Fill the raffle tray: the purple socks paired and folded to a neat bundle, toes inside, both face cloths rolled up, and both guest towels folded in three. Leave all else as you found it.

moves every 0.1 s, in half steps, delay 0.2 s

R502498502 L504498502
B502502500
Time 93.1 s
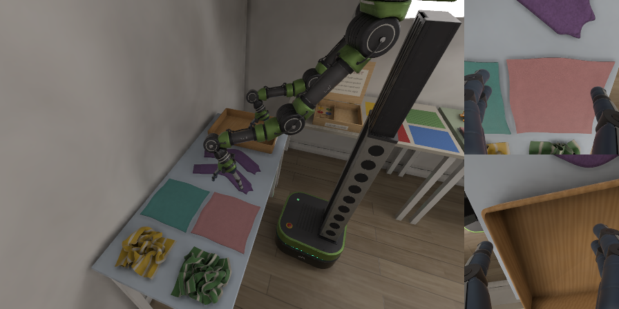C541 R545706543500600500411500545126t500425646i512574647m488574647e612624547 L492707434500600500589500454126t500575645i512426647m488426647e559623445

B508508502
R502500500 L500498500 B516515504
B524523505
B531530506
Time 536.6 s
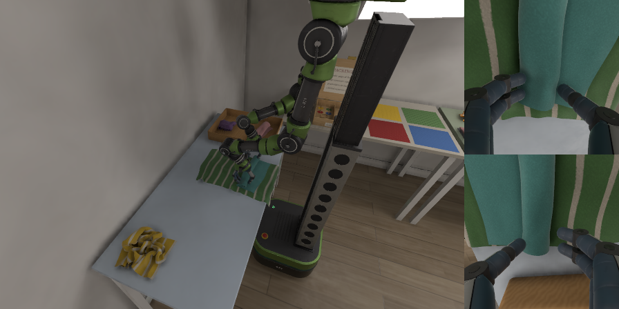C541 R531725502504600498407504537041t500470646i512528646m488529647e589635526 L515731459509600497593491463040t500529645i512472646m488471646e560636430

R506526499497500494500
R504524498497500494500
R504518498
R504514500498500496500
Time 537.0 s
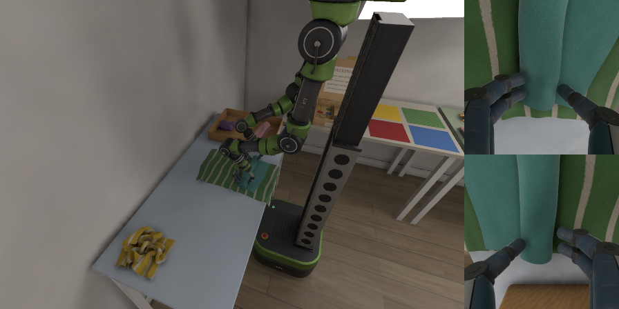C541 R531730502508600496407508537041t500470646i512528646m488529647e585634525 L515731459509600497593491463040t500529645i512472646m488472647e560636430

hold
hold
R502500500
hold
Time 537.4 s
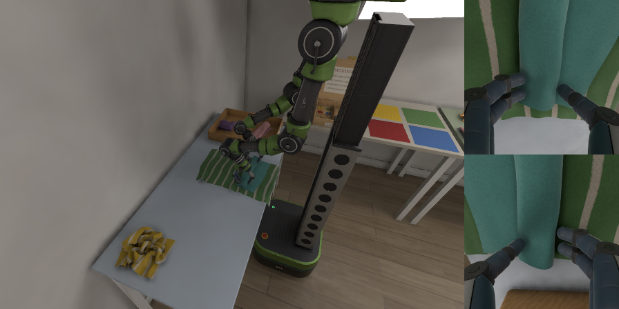C541 R532732502510599495408511537041t500470646i512528646m488529647e582633525 L515731459509600497593491463040t500529645i512472646m488472647e560636430

hold
R508496497502500504500 L508496497500500502500
R513492494505500507500 L512494497502500504500
R521488492505500509500 L515492494503500506500
R523486491505500507500 L517490494503500506500
R525488491503500506500 L519488494
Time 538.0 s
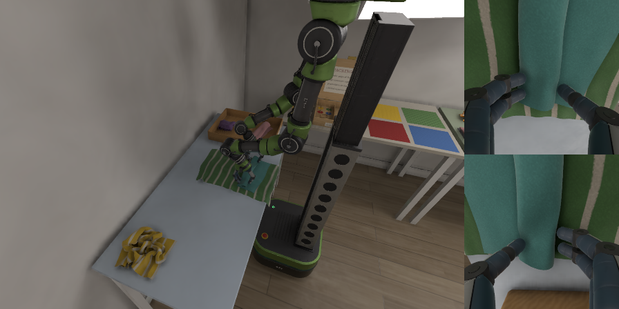C541 R533731502507600497407508537041t500470646i512528646m488529647e587634525 L515731459507600497593492463040t500529645i512472646m488472647e562636429

R525490491 L519488494
R525490491 L521490494500500502500
R525490491 L521490492502500504500
R525488491500500498500 L523490491
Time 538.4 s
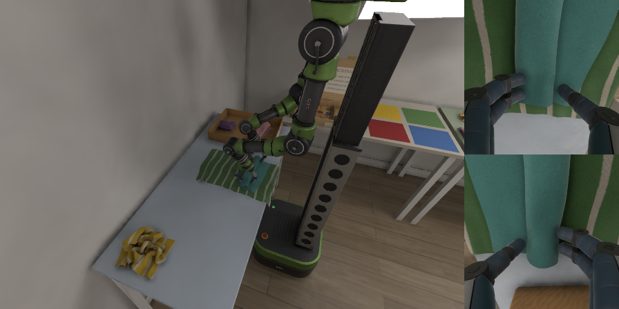C541 R537729500504600499407504537041t500470646i512528646m488529647e593635526 L519729457505600498593494463040t500529645i512472646m488472647e567636426

R529490491500500496500 L525488491502500504500
R531490488 L525490491
R531492488498500498500 L527490491
R531494488 L525494491500500502500
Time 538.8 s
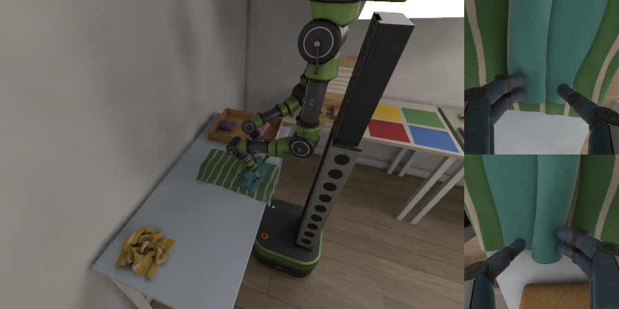C541 R541728498506600498407506537041t500470646i512528646m488529647e597636527 L522728456504600499593496463040t500529645i512472646m488472647e572636423

R529496491 L523494491
R519496494 L517496494
R512498497
hold
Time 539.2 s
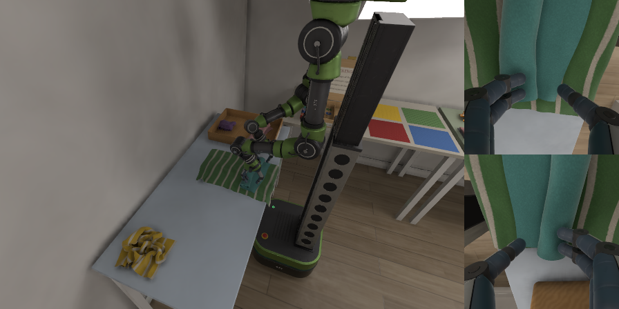C541 R546727497506600498407506537041t500470646i512528646m488529647e601636528 L526726454503600499593497463040t500529645i512472646m488472647e576636420

hold
hold
hold
R500500502 L500500504 B499501500
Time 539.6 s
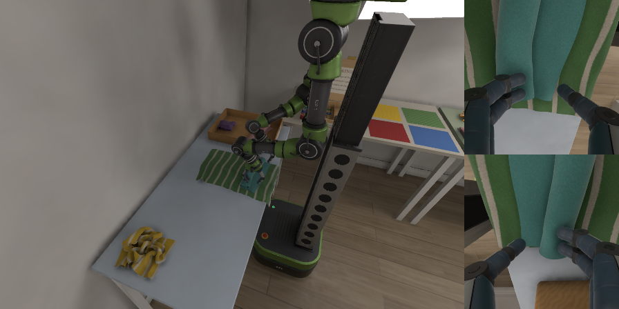C541 R546727496506600498407506537041t500470646i512528646m488529647e602636528 L527726454502600499593498463040t500529645i512472646m488472647e576636420

R497500506 L497500508 B497502500
R495498511 L493500511 B495504500
R492498515 L492498515 B493505500
R490498519 L490498517 B492506500
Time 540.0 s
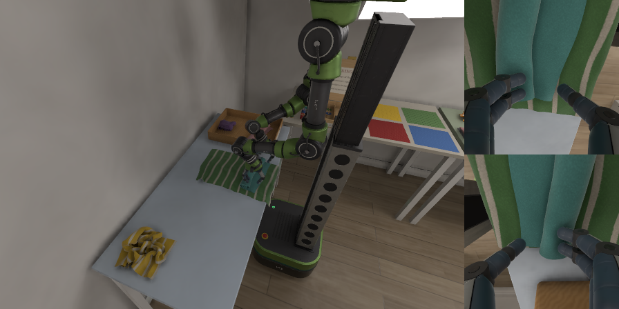C541 R546727496506600497407507537041t500470646i512528646m488529647e602636527 L527726454503600499593497463040t500529645i512472646m488472647e576636419

R487500524 L488498521 B491507501
R485500528 L485500526 B490508501
R483500530 L481500530 B489508500
R481498530 L480500533 B488508500
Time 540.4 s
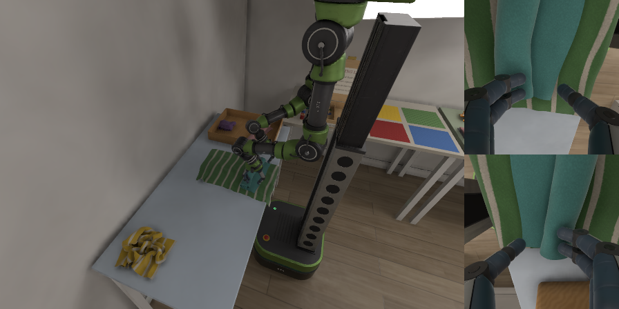C541 R547727496506600497407507537041t500470646i512528646m488529646e603636522 L527726453503600499593497463040t500529645i512472646m488472647e575636417

R482498532 L482498534 B487509501
R482498534 L482498534 B487509501
R482500534 L480498533 B488509500
R480500535 L480500533 B488509500
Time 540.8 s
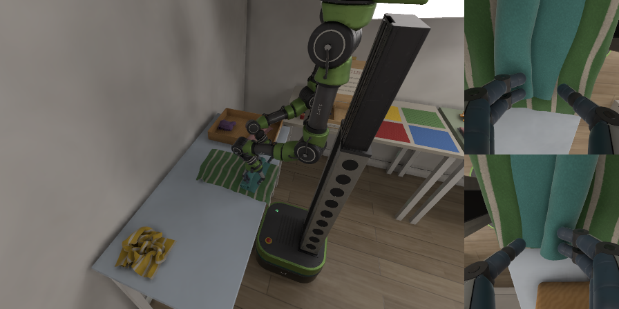C541 R547727495506600497407507537041t500470646i512528646m488529646e604636517 L527726454503600499593497464040t500529645i512472646m488472647e574636414

R480500533 L480500535 B488509500
R481500530 L482500532 B488509500
R483498528 L483498530 B490508501
R485498526 L485498526 B491507501
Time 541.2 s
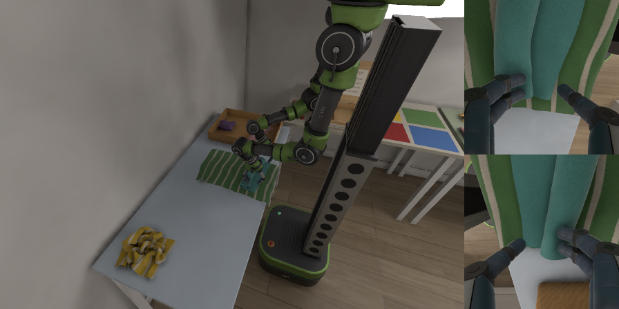C541 R547727496506600497407507537041t500470646i512528646m488529646e605636511 L527727454503600499593497464040t500529645i512472646m488472647e572636413

R487500524 L487498524 B492506500
R488500521 L488498519 B493505500
R492498517 L492498515 B495504500
R495498511 L493498513 B496503500
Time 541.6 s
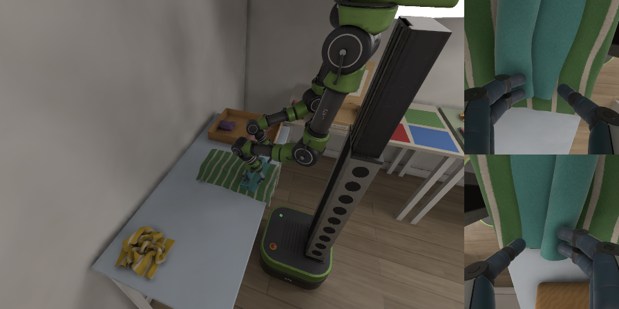C541 R546727496506600497407507536041t500470646i512528646m488529646e605635508 L527726454503600499593497464040t500529645i512472646m488472647e571636412

R499500506
R500500504
hold
hold
